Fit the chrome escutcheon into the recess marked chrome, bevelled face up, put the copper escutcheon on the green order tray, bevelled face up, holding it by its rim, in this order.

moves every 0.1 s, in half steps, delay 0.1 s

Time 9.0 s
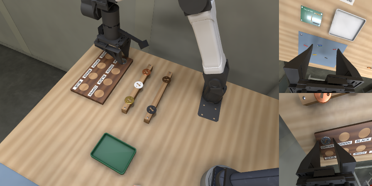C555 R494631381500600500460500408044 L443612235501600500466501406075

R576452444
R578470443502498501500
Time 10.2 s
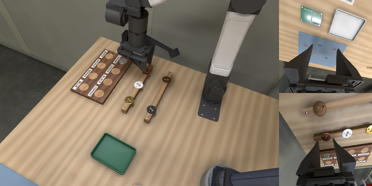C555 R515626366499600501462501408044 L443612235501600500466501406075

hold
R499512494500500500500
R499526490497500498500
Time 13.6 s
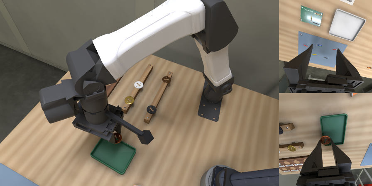C555 R491626296499600499466498406031 L443612235501600500466501406075

R498536477502500497500
R501526491
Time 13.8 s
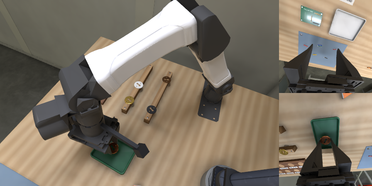C555 R490628292499600499466499406031 L443612235501600500466501406075

hold
hold
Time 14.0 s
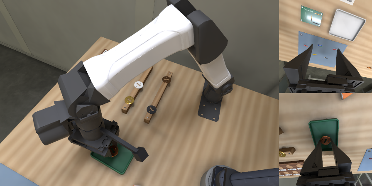C555 R490631291500600499466499406031 L443612234501600500466501406075

hold
hold
R503520499504500498500
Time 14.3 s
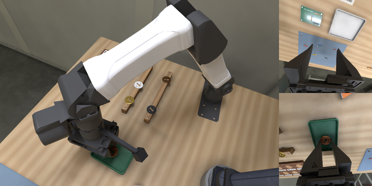C555 R489631291500600499466499406031 L443612235501600500466501406075

R501530503506500499500
R502536501
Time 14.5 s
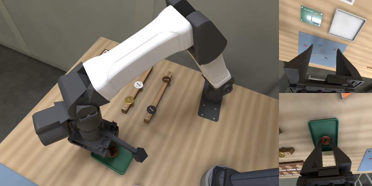C555 R489632291500600500466500406031 L443612235501600500466501406075

R504534500
R506528499
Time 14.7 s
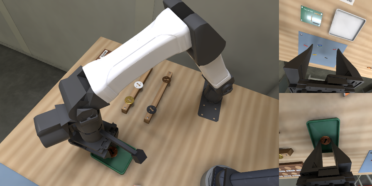C555 R489634291499600500466500406031 L443612235501600500466501406075

R503520499503500499506
R503516499
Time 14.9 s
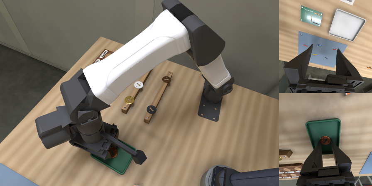C555 R489635291499600500466500406031 L443612235501600500466501406075

hold
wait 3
R499486497502500501500
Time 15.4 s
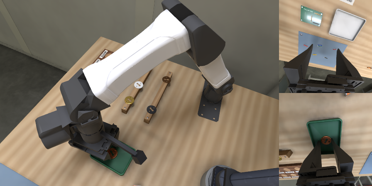C555 R489635291499600500466500406037 L443612235501600500466501406075

R497454493501500503521
R498422496500500504500
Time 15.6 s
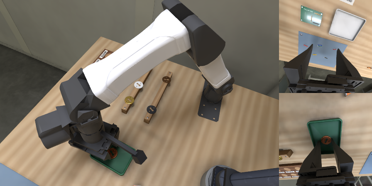C555 R489635291499600500466500406037 L443612235501600500466501406075

R500402500499502506525
R506392509
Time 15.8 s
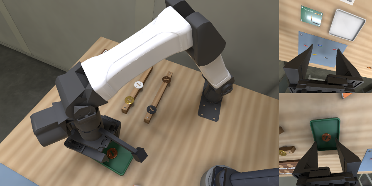C555 R490628291501600501466501406069 L443612235501600500466501406075

R512394515
R515410514
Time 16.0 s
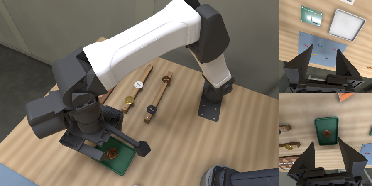C555 R491620292500600501466501406075 L443612235501600500466501406075

R514432511
R509456508500500504500
